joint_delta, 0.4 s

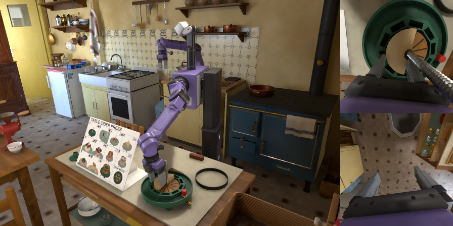R joints 151 54 64 115 -5 -125 100, 370 -206 422, 0 0 -100, 0 100 0, 94. L joints 77 121 64 48 -38 -89 23, -55 804 91, -12 -10 -99, -96 26 9, 56. Torso joints 744. Base. Camera -519 1656 794, 39 -85 -35, -92 -40 -4

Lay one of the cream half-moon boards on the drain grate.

L497501503504500500502510 B500500500
